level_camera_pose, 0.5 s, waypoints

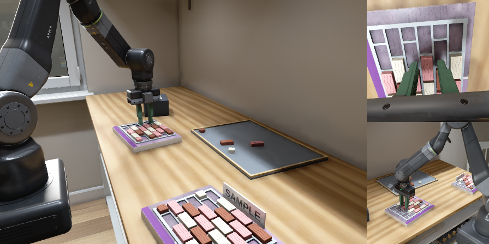R -147 320 954, 0 100 0, 86 0 51, 28. Base. Camera 370, -1 32 95, 100 2 0
R463580488500600500586500551028 B500500500

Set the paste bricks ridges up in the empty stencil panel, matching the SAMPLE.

R499575465500600500562500579028
